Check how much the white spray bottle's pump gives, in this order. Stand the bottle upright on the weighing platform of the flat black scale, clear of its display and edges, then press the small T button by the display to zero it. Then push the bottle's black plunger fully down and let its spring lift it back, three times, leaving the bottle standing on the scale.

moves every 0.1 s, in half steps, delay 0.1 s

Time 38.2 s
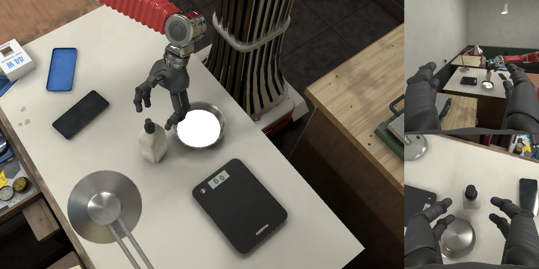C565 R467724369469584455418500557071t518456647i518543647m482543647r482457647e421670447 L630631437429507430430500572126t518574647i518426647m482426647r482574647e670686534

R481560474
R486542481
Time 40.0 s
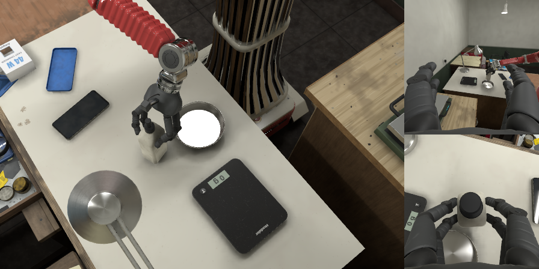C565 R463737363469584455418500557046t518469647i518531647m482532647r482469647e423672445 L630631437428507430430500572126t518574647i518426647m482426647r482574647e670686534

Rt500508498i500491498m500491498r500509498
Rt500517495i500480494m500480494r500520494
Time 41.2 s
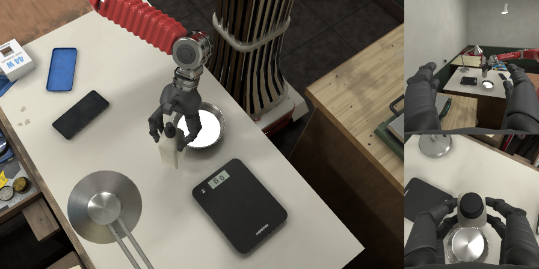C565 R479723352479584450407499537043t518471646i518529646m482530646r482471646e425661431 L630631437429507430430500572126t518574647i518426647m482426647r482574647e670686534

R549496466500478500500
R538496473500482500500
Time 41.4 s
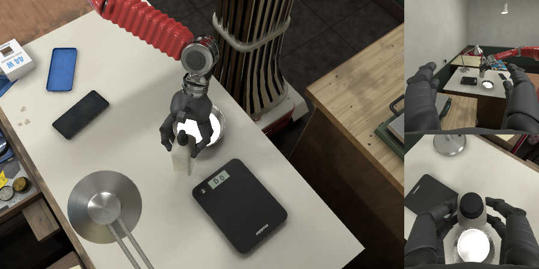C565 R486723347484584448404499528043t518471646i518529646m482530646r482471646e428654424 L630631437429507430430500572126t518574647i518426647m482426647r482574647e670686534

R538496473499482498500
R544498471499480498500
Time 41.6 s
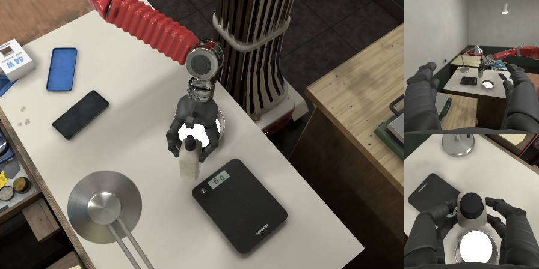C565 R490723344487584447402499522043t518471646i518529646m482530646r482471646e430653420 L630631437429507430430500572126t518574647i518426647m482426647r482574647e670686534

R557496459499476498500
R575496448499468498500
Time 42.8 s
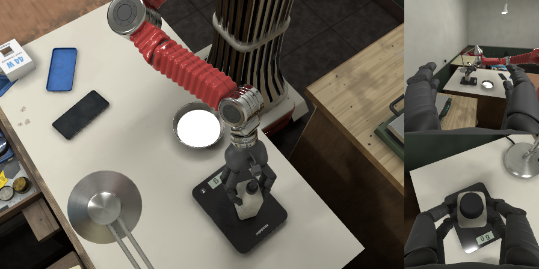C565 R523731321514584447403500474043t518471646i518529646m482530646r482471646e456680410 L630631437428507430430500572126t518574647i518426647m482426647r482574647e670686534

R499496502
hold
hold
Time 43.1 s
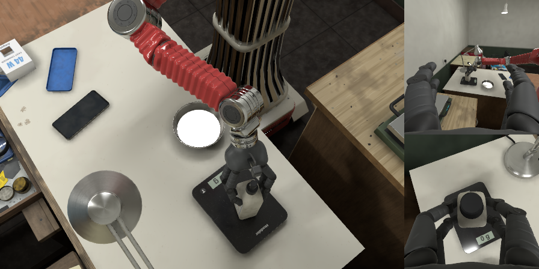C565 R523731321514584447403500474043t518471646i518529646m482530646r482471646e456680410 L630631437428507430430500572126t518574647i518426647m482426647r482574647e670686534

hold
R499502502
R499506502
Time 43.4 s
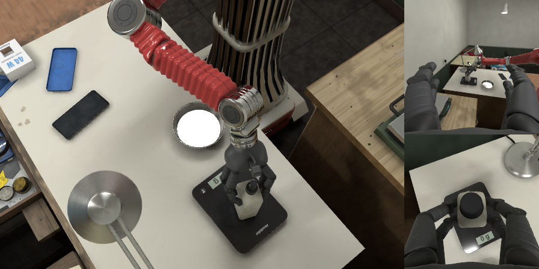C565 R523731321514584447403500474043t518471646i518529646m482530646r482471646e456680410 L630631437428507430430500572126t518574647i518426647m482426647r482574647e670686534

R501508502
R501504502
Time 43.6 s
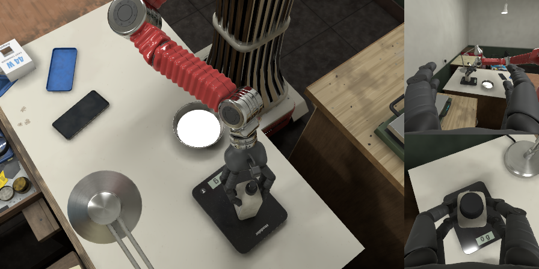C565 R523732321514584447403500474043t518471646i518529646m482530646r482471646e456681410 L630631437428507430430500572126t518574647i518426647m482426647r482574647e670686534

hold
R499498502
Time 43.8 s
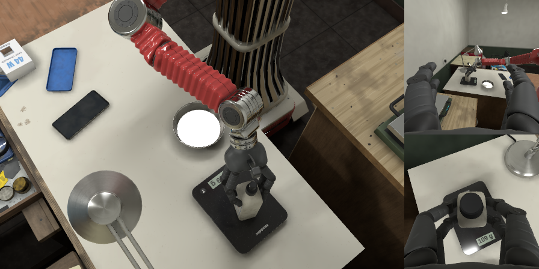C565 R523733321514584447403500474043t518471646i518529646m482530646r482471646e457681410 L630631437428507430430500572126t518574647i518426647m482426647r482574647e670686534

hold
hold
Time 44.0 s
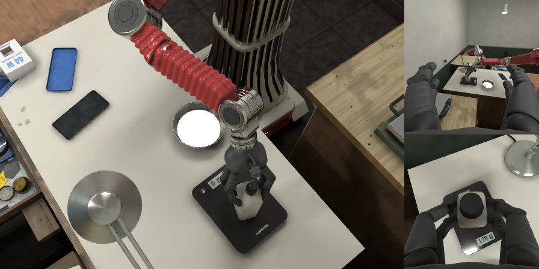C565 R523733321514584447403500474043t518471646i518529646m482530646r482471646e457681410 L630631437428507430430500572126t518574647i518426647m482426647r482574647e670686534

Rt500511497i500484496m500484496r500515496
R498498501t500501500i500499500m500499500r500501500
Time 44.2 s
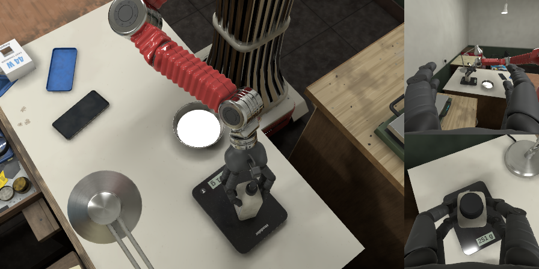C565 R523733321514584447403500474043t518471646i518529646m482530646r482471646e457681410 L630631437428507430430500572126t518574647i518426647m482426647r482574647e670686534

R498496501t500499500i500501500m500501500r500499500
hold
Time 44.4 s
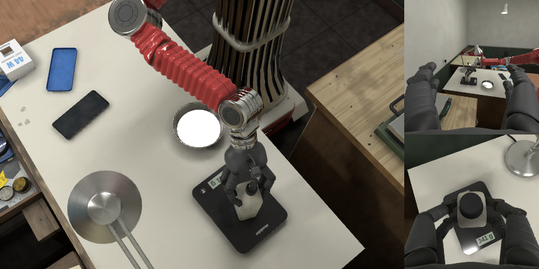C565 R523733321514584447403500474045t518470647i518530647m482531647r482470647e457681410 L630631437428507430430500572126t518574647i518426647m482426647r482574647e670686534

R500494500t500499500i500501500m500501500r500500499
R499494504r500499500
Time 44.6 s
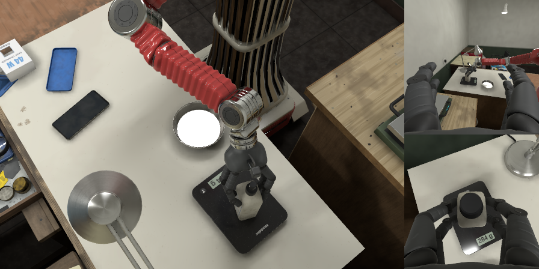C565 R523733321514584447403500474047t518469647i518532647m482532647r482469647e457681410 L630631437428507430430500572126t518574647i518426647m482426647r482574647e670686534

R495494518t500496500i500504500m500504500r500495500
R491494534t500492500i500508500m500508500r500491500
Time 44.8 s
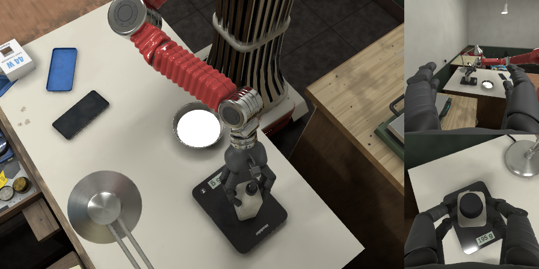C565 R523732322514584447403500474048t518468647i518532647m482533647r482469646e456681410 L630631437428507430430500572126t518574647i518426647m482426647r482574647e670686534

R485488552t500490500i500510500m500510500r500489500e461490523 L499496502
R479486566t500492500i500508500
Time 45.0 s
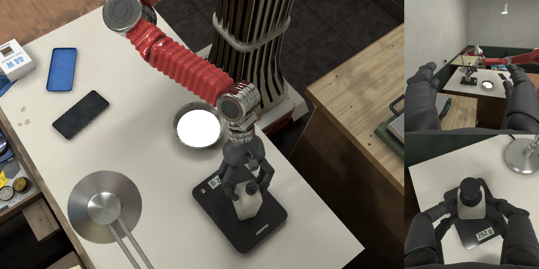C565 R522732325514584447403500474054t518465647i518535647m482535647r482465647e454680411 L630631437428507430430500572126t518574647i518426647m482426647r482574647e670686534

R466492567500502500500i500505500
R454504558500506500500
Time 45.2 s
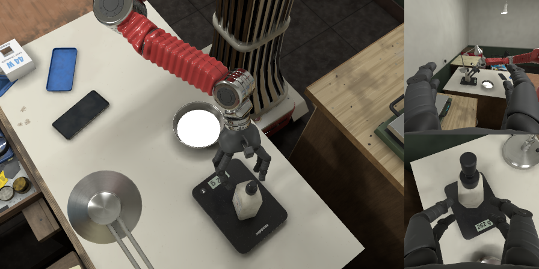C565 R519731333514584447403500474067t518458647i518541647m482542647r482458647e448678414 L630631437428507431430500572126t518574647i518426647m482426647r482574647e670686534

R443524528498510499500
R436542495498514499500
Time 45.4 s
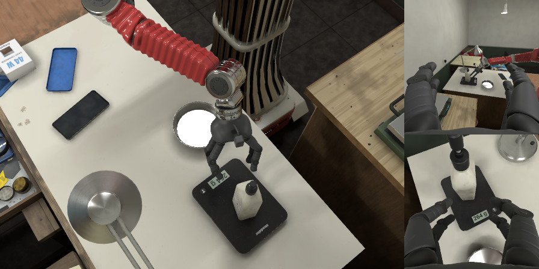C565 R513732339512583446403500477069t518457647i518542647m482542647r482457646e442673418 L630631437428507431430500572126t518574647i518426647m482426647r482574647e670686534

R438550478498514501500
R441548475498514501500
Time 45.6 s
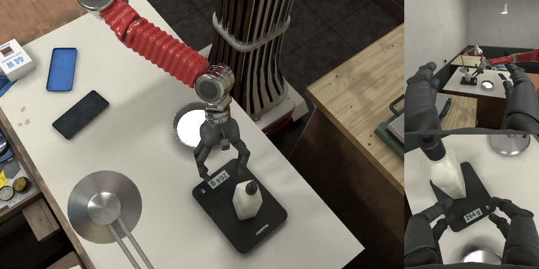C565 R508736338511583445402500481069t518457647i518543647m482543647r482457646e438672420 L630631437428507431430500572126t518574647i518426647m482426647r482574647e670686534

R449542481498512501500
R463528485498508501500
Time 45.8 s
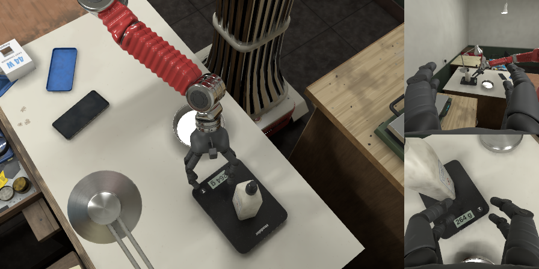C565 R500743334507582444401500487069t518457647i518543647m482543647r482457646e438673421 L630631437428507430430500572126t518574647i518426647m482426647r482574647e670686534

R477518492500506500500
R488508495
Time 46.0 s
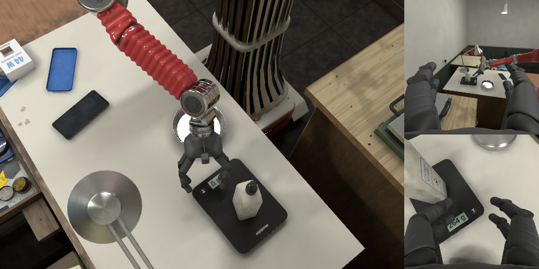C565 R497746332505582443400500490069t518457647i518543647m482543647r482457646e438674422 L630631437428507430430500572126t518574647i518426647m482426647r482574647e670686534

R496502499
hold
